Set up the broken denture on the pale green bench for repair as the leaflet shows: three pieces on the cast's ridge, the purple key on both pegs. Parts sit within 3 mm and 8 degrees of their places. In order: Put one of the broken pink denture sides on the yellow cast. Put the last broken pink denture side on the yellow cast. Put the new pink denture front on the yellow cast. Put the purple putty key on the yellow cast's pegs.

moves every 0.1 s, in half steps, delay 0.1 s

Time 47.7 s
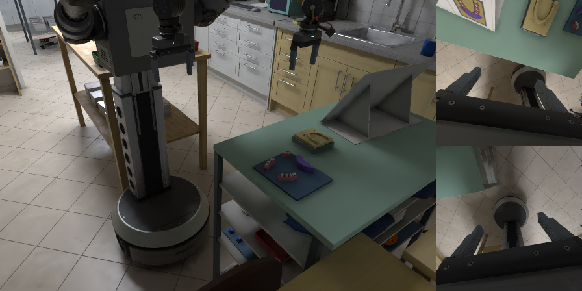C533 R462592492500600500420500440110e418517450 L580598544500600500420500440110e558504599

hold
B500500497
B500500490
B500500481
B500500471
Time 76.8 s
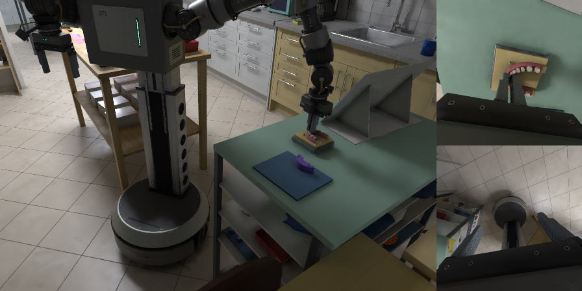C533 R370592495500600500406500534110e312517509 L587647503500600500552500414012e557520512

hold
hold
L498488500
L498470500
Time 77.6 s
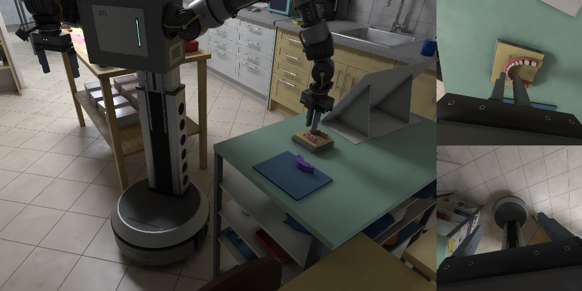C533 R370592495500600500406500534110e312517509 L585641501500600500559500419018e555516512

L468502415500422500500
L465500410500416500500
L462498408500416500500
L460500407500414500500
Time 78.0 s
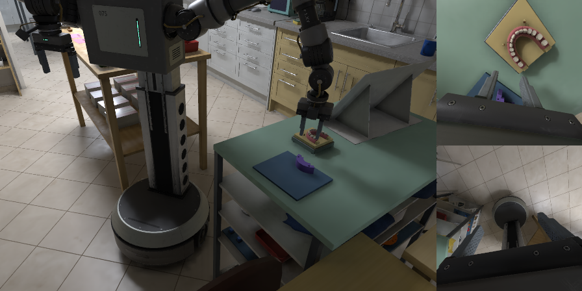C533 R371592495500600500406500534110e312517509 L579642483500600500593500464045e555518510

L463500410500414500500
L463500412500416500500
L471506425500430500500
L479514450500454500500
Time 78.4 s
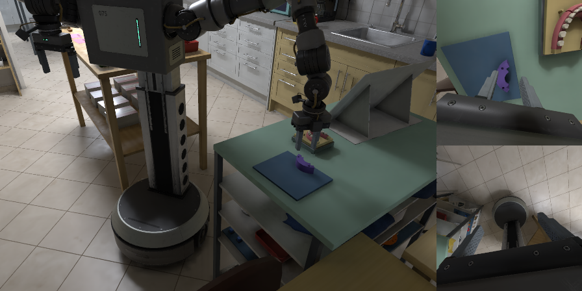C533 R371592495500600500406500534110e312517509 L571642463500600500597500525045e556524506

L489516474500476500500
L496508491500490500500
hold
hold
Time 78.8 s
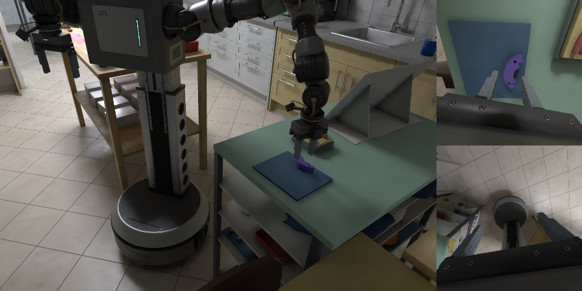C533 R371592495500600500406500534110e312517509 L569644458500600500591500541045e557531503

hold
L500514500
L500526500
L500530500500502500500
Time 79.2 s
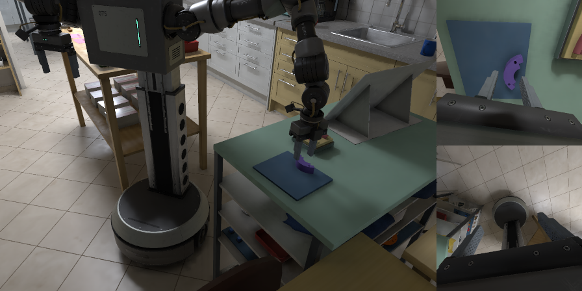C533 R370592495500600500406500534110e312517509 L569646459500600500591500541045e557531503

L500524500
L500516502
L498510500
hold
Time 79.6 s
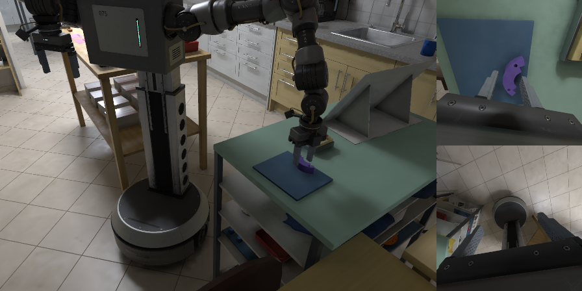C533 R371592495500600500406500534110e312517509 L569651458500600500592500540045e558536502

hold
hold
L500500500500500498477
hold
L500500500500500500500
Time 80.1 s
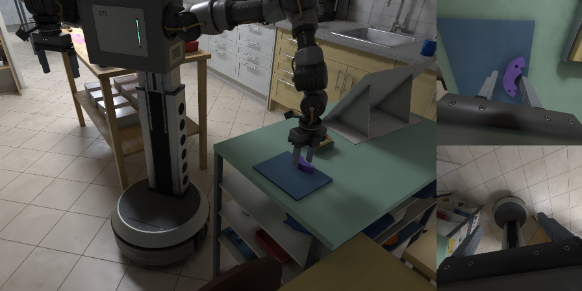C533 R371592495500600500406500534110e312517509 L569651458500600500592500540045e559536502

hold
hold
L500500500500500500493
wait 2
L500492500
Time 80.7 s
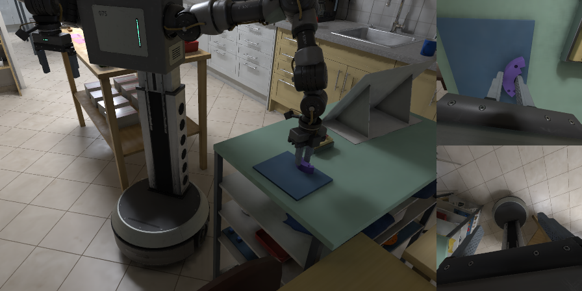C533 R370592495500600500406500534110e312517509 L569651458500600500592500540025e559537502

L500482500
L500462500
L499446504500502500500
L502436514500510500500
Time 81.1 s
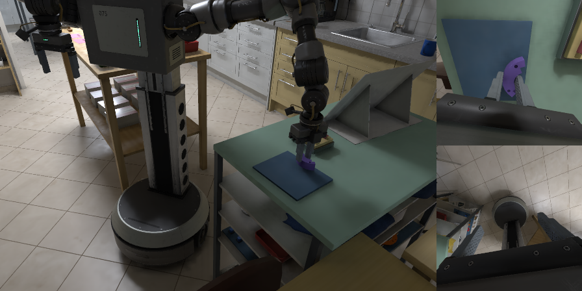C533 R371592495500600500406500534110e312517509 L569646458500600500592500540025e558533502

L509440529500524500500
L520462555500548500500
L529488579500568502500
L532500595500578502500
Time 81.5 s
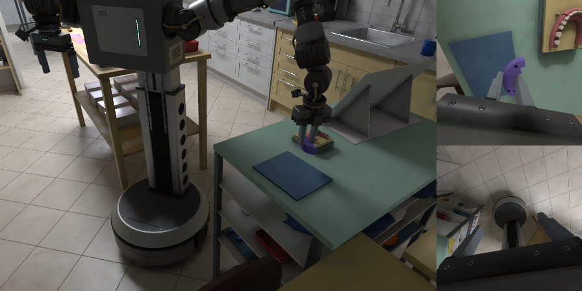C533 R370592495500600500406500534110e312517509 L572636467500600500599500515025e555521507

L533500599500584500500
L535498596500584500500
L534498594500582500500
L532498595500582500500
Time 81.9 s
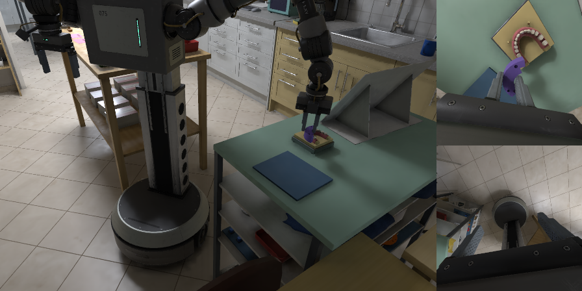C533 R371592495500600500406500534110e312517509 L579636488500600500589500455025e554514514

L530498587500576500500
L523500566502558500500
L515502542502536500500
L505512519502516500500
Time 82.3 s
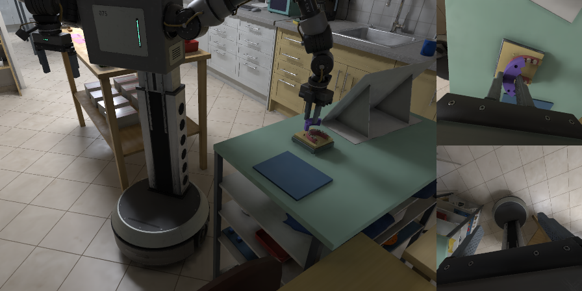C533 R371592495500600500406500534110e312517509 L585636504500600500558500418025e553511517

L501522504500504500500
L500516500
L500506500
hold
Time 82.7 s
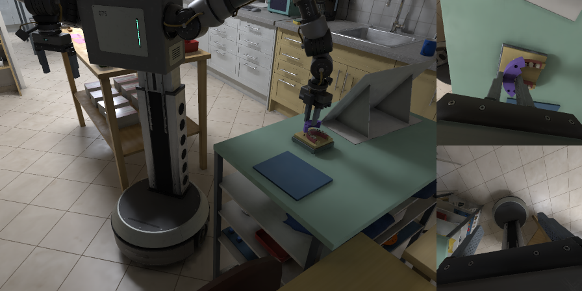C533 R371592495500600500406500534110e312517509 L585639505500600500554500416025e554514516

hold
L500502498
L500508500
L500512500
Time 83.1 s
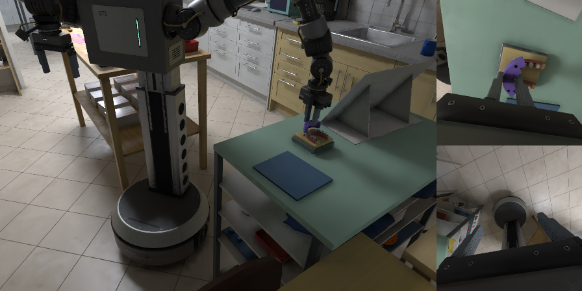C533 R370592495500600500406500534110e312517509 L585640505500600500554500416025e555514516

L500514500
L500512500
L500510500
L498508500
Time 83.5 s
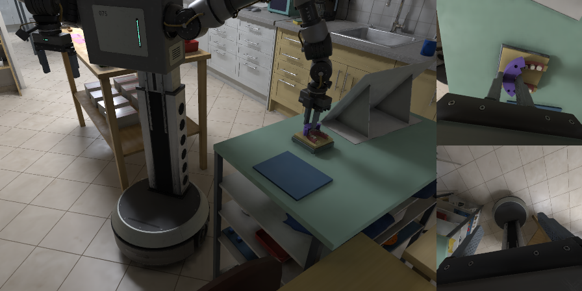C533 R371592495500600500406500534110e312517509 L585643505500600500554500416025e556516516

L498508500
L500508500
L500508500
hold
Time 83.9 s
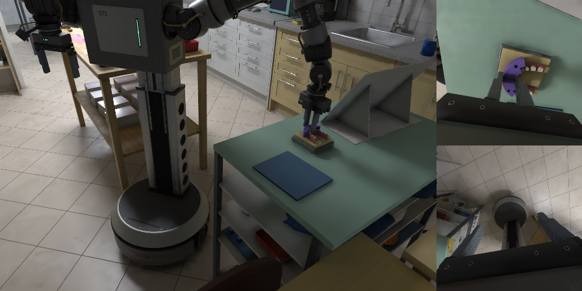C533 R371592495500600500406500534110e312517509 L585644505500600500554500416025e556518516

hold
L498502500500500500514
L498502500500500500512
hold
hold
